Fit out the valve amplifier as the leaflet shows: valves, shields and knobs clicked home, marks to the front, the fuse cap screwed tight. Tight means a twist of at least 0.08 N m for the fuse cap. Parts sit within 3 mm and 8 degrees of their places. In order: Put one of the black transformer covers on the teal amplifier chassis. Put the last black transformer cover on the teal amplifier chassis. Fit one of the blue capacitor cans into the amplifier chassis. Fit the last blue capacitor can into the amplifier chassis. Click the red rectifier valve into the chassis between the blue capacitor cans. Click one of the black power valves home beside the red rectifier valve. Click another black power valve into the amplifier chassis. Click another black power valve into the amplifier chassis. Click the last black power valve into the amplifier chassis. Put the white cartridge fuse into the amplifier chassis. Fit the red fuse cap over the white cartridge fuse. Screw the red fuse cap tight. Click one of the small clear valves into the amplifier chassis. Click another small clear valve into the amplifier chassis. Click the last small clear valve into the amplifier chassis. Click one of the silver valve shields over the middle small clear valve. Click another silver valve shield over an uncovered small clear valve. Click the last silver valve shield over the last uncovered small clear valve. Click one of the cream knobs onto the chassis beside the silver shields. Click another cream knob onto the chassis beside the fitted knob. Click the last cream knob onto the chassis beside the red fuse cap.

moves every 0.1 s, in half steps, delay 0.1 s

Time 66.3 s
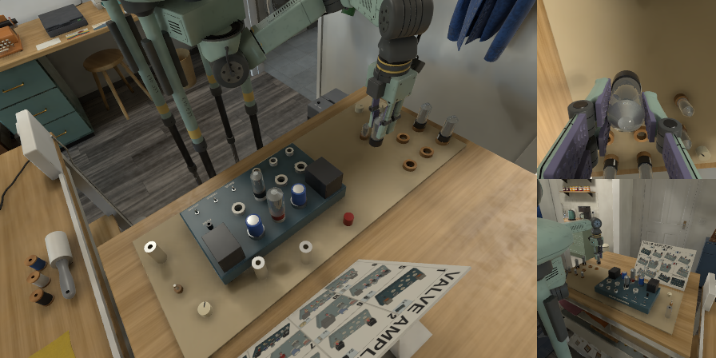C551 R551620380501600500449501586028e537574468

R363468462500492502500e504492456
R361476462500492502500e496480449
R359488462500492502500e493478439
R359500462500492502500e500496428
R371522463500494504500e500502426
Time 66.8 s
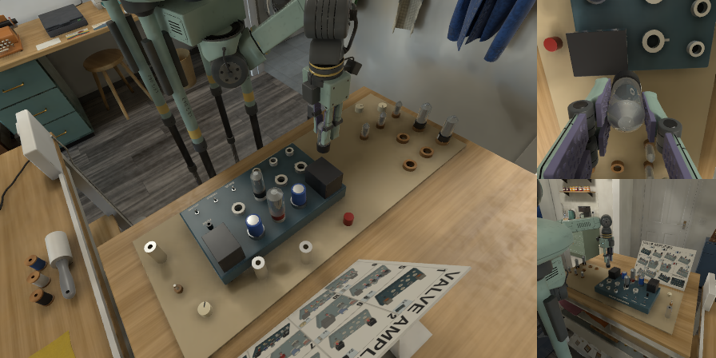C551 R517613371501600500443501582028e536569457

R388540468500494504500e498498434
R423550479500496502500
R463548491
R488534497
hold
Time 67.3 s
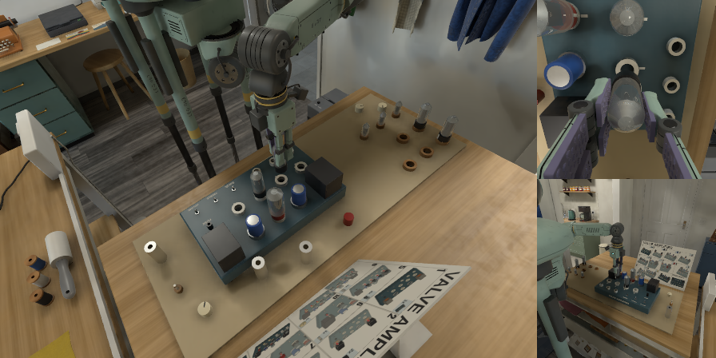C551 R493622365501600501440500580028e536569443

hold
hold
R500514500
R500526500
R500530500
